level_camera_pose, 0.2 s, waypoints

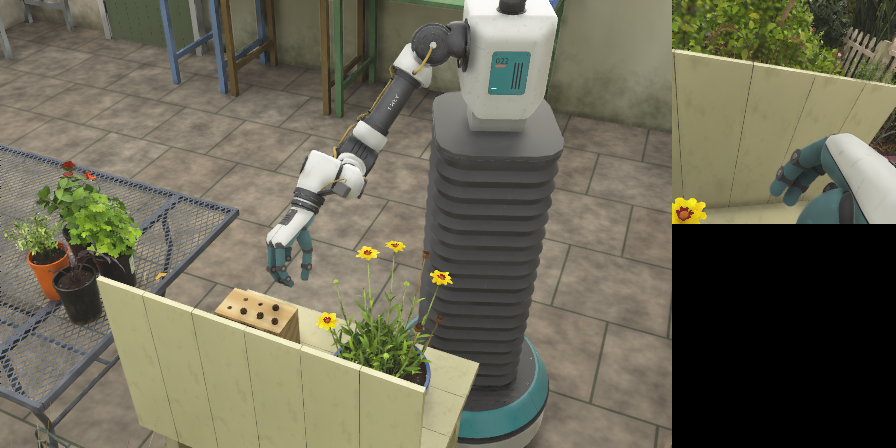R -97 902 1041, 13 92 -38, -81 -13 -58, 23, tips 15 27 124, 24 66 125, 6 66 125, -10 40 66, -22 39 60. Base. Camera 1269, -1 59 80, 100 2 0
R476725510513592462419487442023t500500500i500500500m500500500r500500500l500500500 B500500500

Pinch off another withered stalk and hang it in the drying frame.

R487721503515592465424488436023r500500499
